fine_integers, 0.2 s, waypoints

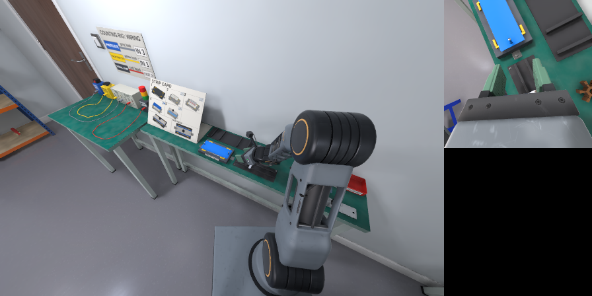R 500 66 80, 53 53 -66, 70 -71 -1, 52. Base. Camera 19 167 667, 67 1 -74, 1 -100 0
50039,6609,8025,-24094,-9879,-10850,5153,0,0,0

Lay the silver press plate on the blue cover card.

46481,846,7928,-24801,-9016,-10988,5153,1,-2,0
